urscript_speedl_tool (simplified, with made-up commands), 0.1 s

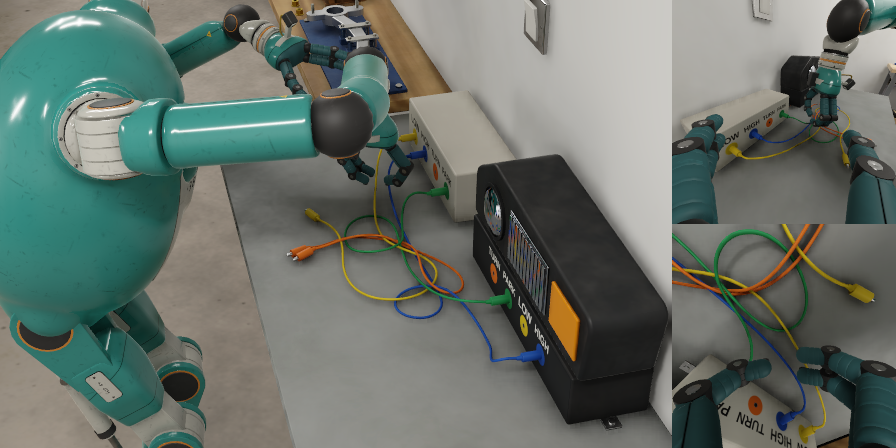R 34 1025 1669, 7 99 12, -89 1 46, 24, tips 0 -21 130, 12 20 131, -12 20 131. L -47 920 1860, 72 22 -66, -68 2 -73, 126, tips 0 75 145, 12 -74 147, -12 -74 147. Base. Camera 1097, -2 55 83, 100 4 0

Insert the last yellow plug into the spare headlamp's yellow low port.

right: speedl(in_tool([0.023, 0.066, -0.008, -0.21, 0.00, -0.71]), a=5)
right: rq_move(206)
right: set_thumb([0.000, 0.000, 0.000])
right: set_index([0.000, 0.000, 0.000])
right: set_middle([0.000, 0.000, 0.000])
left: speedl(in_tool([0.000, 0.000, 0.000, 0.00, 0.00, 0.00]), a=5)
left: rq_move(0)
left: set_thumb([0.000, 0.000, 0.000])
left: set_index([0.000, 0.000, 0.000])
left: set_middle([0.000, 0.000, 0.000])
set_base([0.000, 0.000, 0.00])
